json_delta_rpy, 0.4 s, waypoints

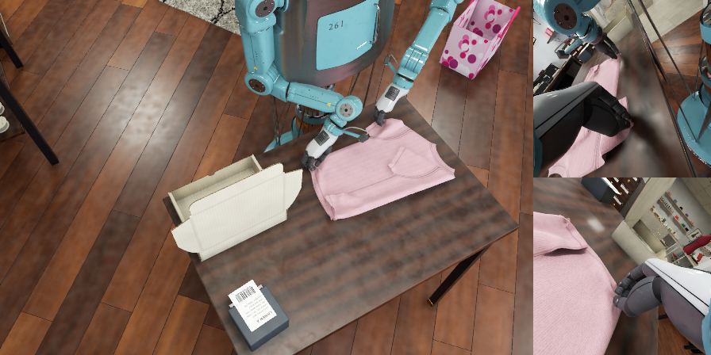R 285 -177 13, 1 -6 -100, 7 -100 6, 2, tips 16 43 121, 21 59 123, 4 60 124. L 234 107 15, 1 -2 -100, -41 91 -3, 0, tips 13 -42 123, 20 -52 125, 4 -54 124. Base. Camera 969 -683 1334, -46 22 -86, 47 88 -2

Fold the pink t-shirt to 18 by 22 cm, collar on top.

{"right": {"position": {"x": -0.9, "y": 4.5, "z": -3.7}, "rotation": {"roll": 1.0, "pitch": 0.5, "yaw": 0.5}, "grip": 0.01, "thumb": {"thumb_x": 2.0, "thumb_y": 17.1, "thumb_z": -6.9}, "index": {"index_x": -0.9, "index_y": -14.2, "index_z": -4.6}, "middle": {"middle_x": 0.0, "middle_y": -8.7, "middle_z": -2.0}}, "left": {"position": {"x": 0.3, "y": 0.3, "z": -1.6}, "rotation": {"roll": 0.9, "pitch": 0.4, "yaw": -0.1}, "thumb": {"thumb_x": 6.4, "thumb_y": -26.7, "thumb_z": -13.5}, "index": {"index_x": -0.3, "index_y": 19.3, "index_z": -9.8}, "middle": {"middle_x": 0.3, "middle_y": 7.6, "middle_z": -3.5}}, "base": {"forward": 0.1, "left": 0.2, "turn_left": 0.1}}
